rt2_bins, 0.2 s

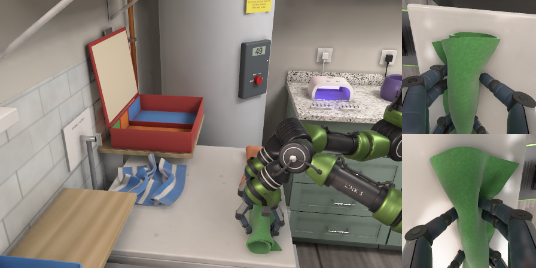R 504 -58 23, 0 -1 -100, -100 1 0, 27, tips 0 -21 144, 12 20 146, -12 26 147. L 506 46 22, 0 0 -100, 100 -2 0, 35, tips 0 25 144, 12 -27 146, -12 -28 146. Base. Camera 575 778 628, 10 -90 -42, -99 -12 1

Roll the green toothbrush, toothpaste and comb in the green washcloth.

0 128 128 129 128 127 128 230 128 128 128 128 128 128 128 128 128 129 128 129 128 127 128 214 128 128 128 128 128 128 128 128 128 128 128 128
